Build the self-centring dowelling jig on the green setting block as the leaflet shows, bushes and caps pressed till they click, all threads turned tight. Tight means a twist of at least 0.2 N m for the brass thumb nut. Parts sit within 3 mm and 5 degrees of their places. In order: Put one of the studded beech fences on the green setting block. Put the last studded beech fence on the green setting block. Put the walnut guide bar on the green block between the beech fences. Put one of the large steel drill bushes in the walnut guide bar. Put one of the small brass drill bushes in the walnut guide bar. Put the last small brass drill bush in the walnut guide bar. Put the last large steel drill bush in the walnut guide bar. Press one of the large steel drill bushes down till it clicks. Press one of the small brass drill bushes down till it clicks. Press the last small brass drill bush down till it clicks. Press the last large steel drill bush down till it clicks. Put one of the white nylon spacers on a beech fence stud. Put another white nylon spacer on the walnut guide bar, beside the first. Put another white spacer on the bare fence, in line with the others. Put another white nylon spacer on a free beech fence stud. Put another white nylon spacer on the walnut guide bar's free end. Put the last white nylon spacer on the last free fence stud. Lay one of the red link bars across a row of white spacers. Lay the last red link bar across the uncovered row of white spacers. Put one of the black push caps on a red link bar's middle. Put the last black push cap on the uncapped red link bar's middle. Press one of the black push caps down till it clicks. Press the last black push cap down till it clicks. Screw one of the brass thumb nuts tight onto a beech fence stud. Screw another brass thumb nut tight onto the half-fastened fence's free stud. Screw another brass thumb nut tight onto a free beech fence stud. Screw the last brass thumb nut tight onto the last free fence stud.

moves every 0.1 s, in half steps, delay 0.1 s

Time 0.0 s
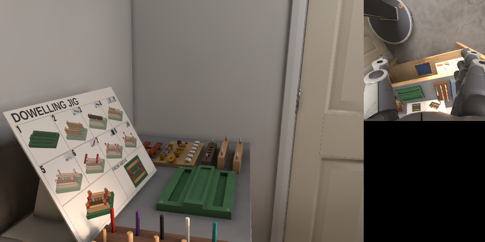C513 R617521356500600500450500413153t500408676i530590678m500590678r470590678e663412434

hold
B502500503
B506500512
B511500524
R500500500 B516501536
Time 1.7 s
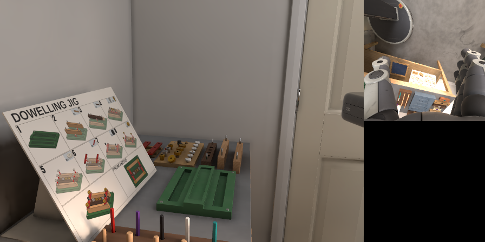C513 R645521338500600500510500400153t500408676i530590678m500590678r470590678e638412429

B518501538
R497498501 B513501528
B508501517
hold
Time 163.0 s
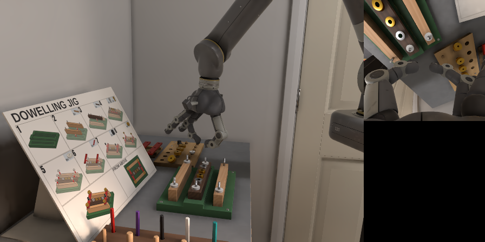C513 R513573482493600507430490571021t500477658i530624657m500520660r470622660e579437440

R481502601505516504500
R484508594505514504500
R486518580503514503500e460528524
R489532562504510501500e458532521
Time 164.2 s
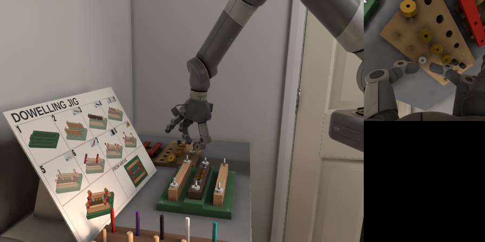C513 R508586516491599513446484582021t500477658i530624657m500520660r470622660e561450453

R500506500
R500514500
R500520500
R500522500
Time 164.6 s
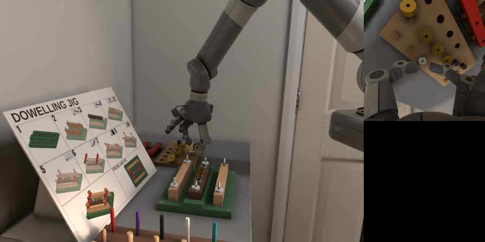C513 R508587516491599513446484582021t500477658i530624657m500520660r470622660e561451453

R500518500
R500514500
hold
hold
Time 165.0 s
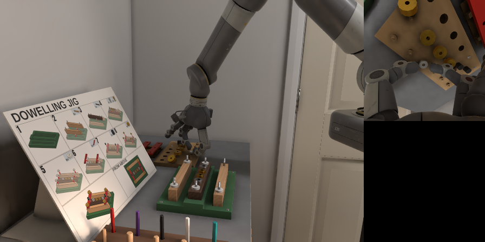C513 R507591516491599513446484582021t500477658i530624657m500520660r470622660e559453454

hold
Rt500505500m500495500r500503497
hold
Rt500505500m500495500
Rt500504500m500495500
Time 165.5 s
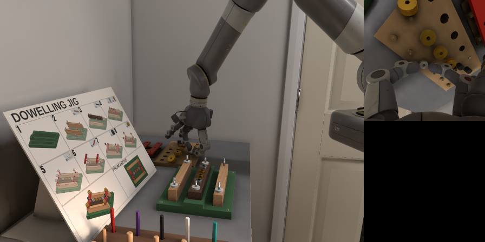C513 R508592516491599513446484582015t500480658i530624657m500517660r470621660e559453454

Rt500499499m500498499
Rt500500499i500496504m500497498r500501499
R500498500t500501498i500495504m500495497r500499500
R500490500t500502499i500493506m500496498r500499501
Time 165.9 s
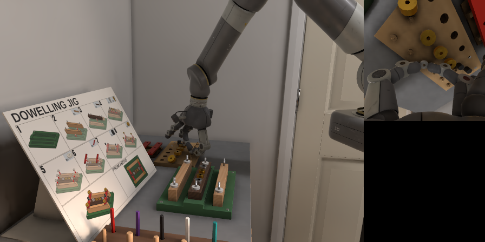C513 R508592516491599513446484582013t500480658i530624657m500516661r470620661e559453454

R501474498i500493505m500497499
R503458497498500499500i500494504r500502498
R506448489
R509444480
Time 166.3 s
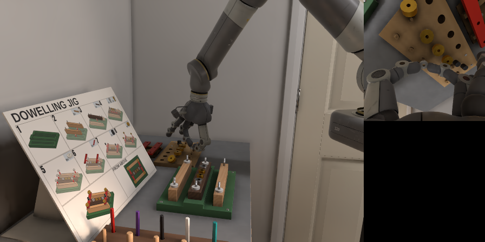C513 R508586516491599513446484582013t500480658i530615664m500516660r470618663e561450453

R513448469499500497500i500499501r500497502
R517458457497500497500r500495504
R524472445497500497500
R530486434497500497500
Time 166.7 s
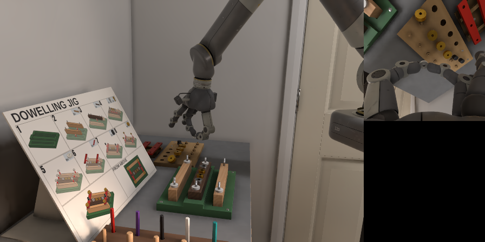C513 R511575509492599512445486583013t500480658i530613665m500516660r470616664e570442448

R534492423497500497500
R536498415497500497500
R538500412497500497500
R540500410497500497500
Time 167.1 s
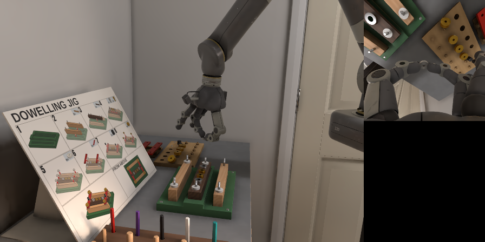C513 R518573492493599510445488583013t500480658i530613666m500516660r470613666e579436440

R539500414497500497500
R535500419497500497500
R527500435497500497500
R519500458
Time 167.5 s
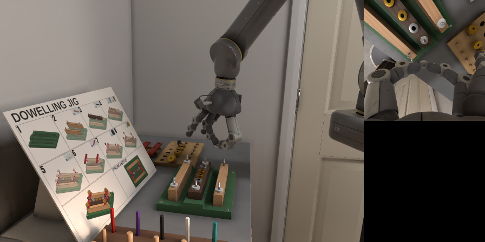C513 R527573473495600508445491583013t500480658i530613666m500516660r470613666e589432434

R510500478
R503500492498500499500
hold
hold
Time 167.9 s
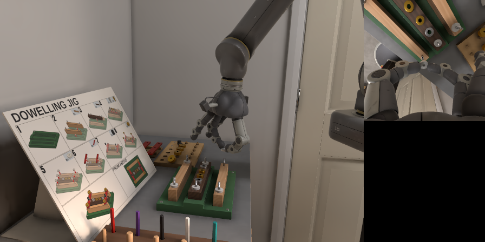C513 R529573467495600507445492583013t500480658i530613666m500516660r470613666e592431432

R500508500
R501518496
R501524496
R503526499
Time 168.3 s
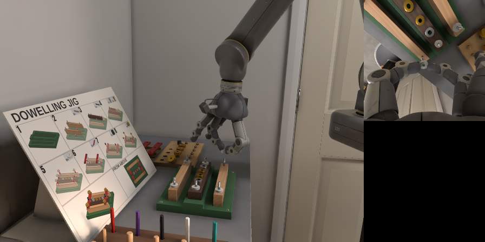C513 R529575467496600507445492583013t500480658i530613666m500516660r470613666e591432432

R502524501
R501522498
R500520500
R500520500
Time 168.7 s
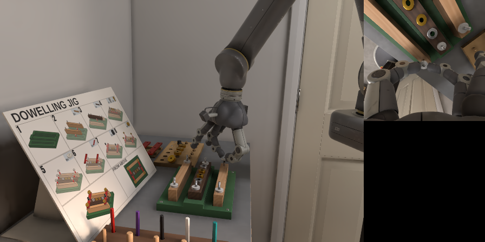C513 R530580466496600507445492583013t500480658i530613666m500516661r470613666e586434432

R500518500
R500514500
R500508500
hold
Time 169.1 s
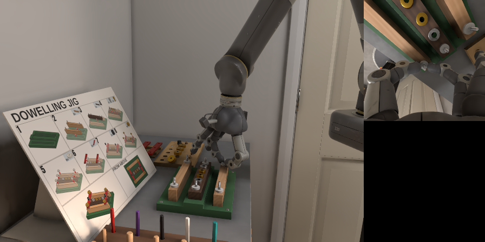C513 R529584466496600507445492583012t500480658i530613666m500516661r470613666e583436432

hold
hold
Rt500501500m500498499
Rt500500499m500499500
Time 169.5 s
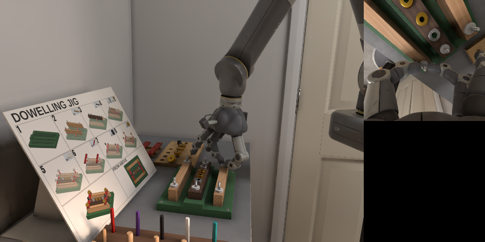C513 R529584466496600507445492583012t500480658i530613666m500516661r470613666e583436432

Rt500498500m500502500
Rt500497500m500503500
Rt500495500i500501500m500506500r500501499
Ri500506496r500506496
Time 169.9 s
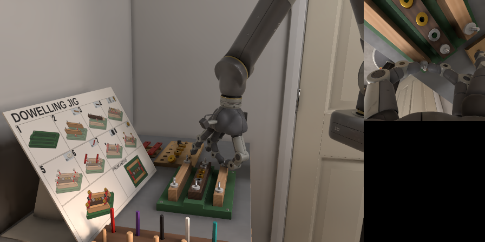C513 R529584466496600507445492583015t500479658i530613666m500517661r470613666e583436432

Ri500508494r500508493
Rt500499500i500508494r500508493
Ri500506495m500501499r500506495
Rr500504496
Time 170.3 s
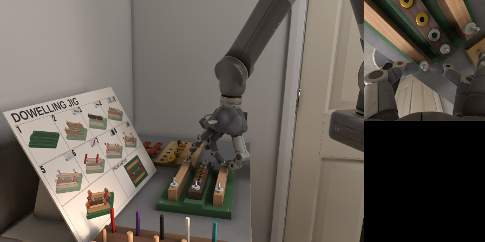C513 R529584466496600507445492583023t500476658i530620661m500522661r470620661e583436432

R500494500i500502498
R500482500r500501499e513494492
R497468503500498500500i500501499
R488458511500494500500
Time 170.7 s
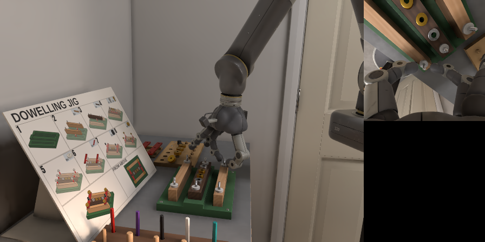C513 R529582467496600506445492583024t500475658i530624658m500522660r470624657e584435431

R474458527500490500500
R458468547500486500500
R442480562500482500500
R433490576501478498500
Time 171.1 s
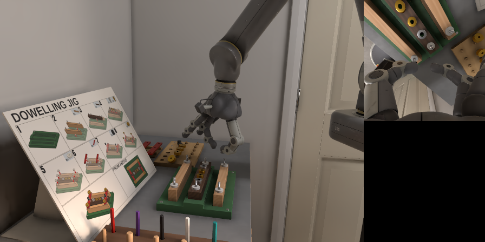C513 R524574472495600506439492579024t500475658i530624657m500522660r470624657e586433434

R429498581501474498500
R427500580500472500500
R427500580499470502500
R427500580499470502500
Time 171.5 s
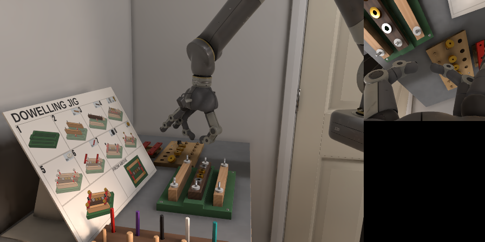C513 R508573489495600505425493566024t500475658i530624657m500522660r470624657e574440443

R426500582499470502500
R427500580499470502500
R430500579499470502500
R430502577501472503500
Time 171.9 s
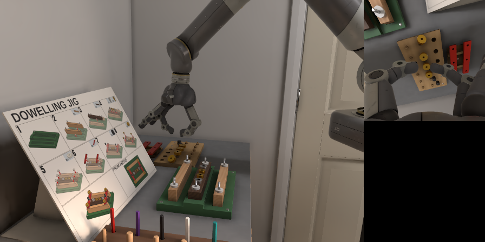C513 R490573510494600503410494543024t500475658i530624657m500522660r470624657e560452460

R437510571501478503500
R445520559499482502500
R458534547501484503500
R467550533501486503500e472554526
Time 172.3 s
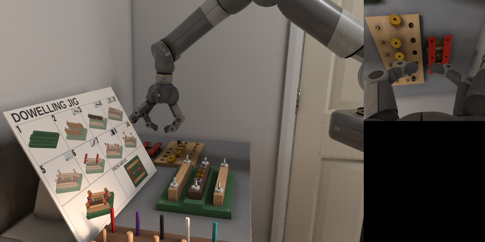C513 R478575523494600501404494529024t500475658i530624657m500522660r470624657e553462470

R478554520501490503500
R490544509502494501500
R499526502
R501510498
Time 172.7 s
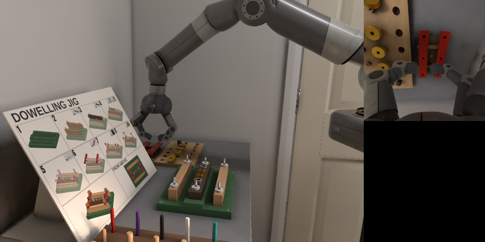C513 R473586529494600501402494521024t500475658i530624657m500522660r470624657e548472475

R499502497499500502500
hold
hold
R501506498
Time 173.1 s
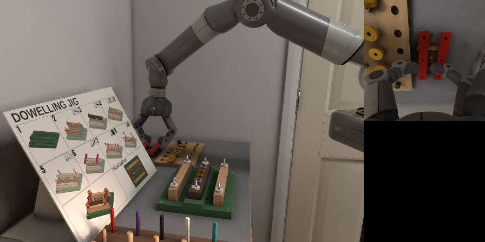C513 R473587528493600501402493520024t500475658i530624657m500522660r470624657e548473475

R499512497
R499520497
R500522500
R500520500
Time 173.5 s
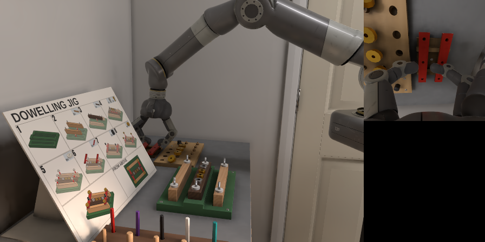C513 R472590528493600501402493520024t500475658i530624657m500522660r470624657e547474475

R500514500
R500508500
hold
hold
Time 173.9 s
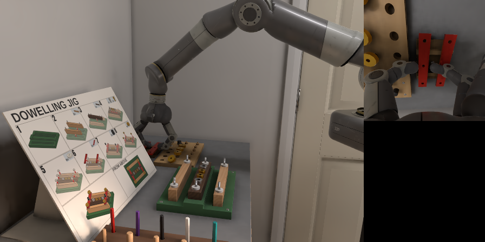C513 R472593528493600501402493520024t500475658i530624657m500522660r470624657e546476476

hold
Rt500505500m500495500
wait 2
Rt500504500m500495500
Rt500498500m500500501
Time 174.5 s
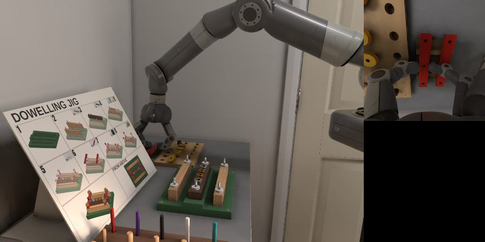C513 R472593528493600501402493520016t500479658i530624657m500518660r470624657e546476476

Rt500500499i500498501m500497499r500498502
Rt500501498i500493506m500495497r500494505
Ri500493506r500493506
Rt500503499i500492506m500495498r500492506
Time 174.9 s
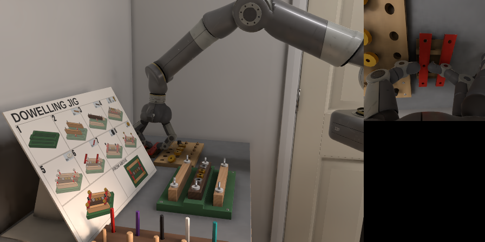C513 R472593528493600501402493520015t500479658i530622659m500517660r470623659e546476476

Ri500492506r500492506
R500496500i500492506r500492506
R500488500i500492505r500492505
R501474498500502500500t500504499i500492505m500494498r500492505
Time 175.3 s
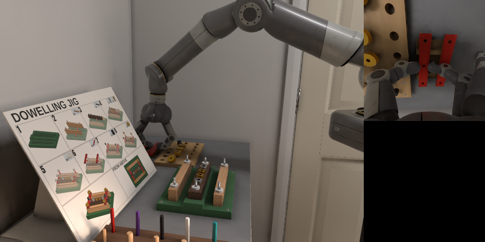C513 R472593528493600501402493520015t500479658i530612667m500517660r470613666e546476476

R501458496500506500500i500492505r500492505
R506448489500512500500t500504498i500492505r500492505
R507442479500518500500m500494497r500492504
R513448464501522498500
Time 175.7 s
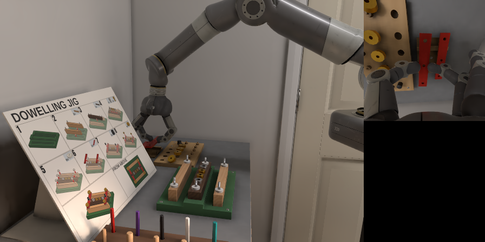C513 R473585527493600502404493525015t500479658i530603673m500517661r470603672e549470473

R519458452501524498500
R524472438499526497500
R527484429499532497500
R529494417501538498500
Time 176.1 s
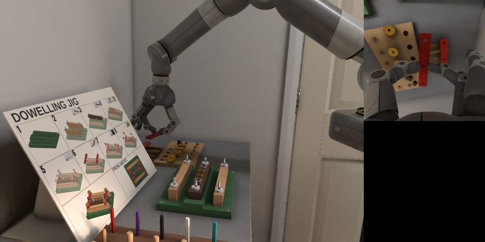C513 R477575517494600503410493543015t500479658i530599675m500517661r470598675e553461463

R533498408501544498500
R536498405499548497500
R535500406498548499500e524480419
R535500406498550499500
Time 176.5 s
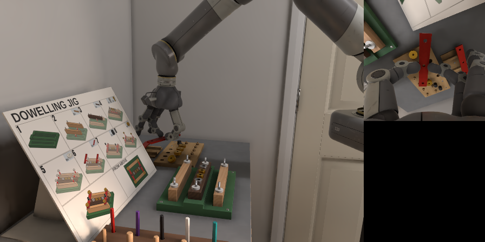C513 R484574497496600504429494570015t500479658i530599675m500517661r470598675e558454447

R536500405499550497500
R535498406499550497500
R535500406499550497500
R535502406499548497500
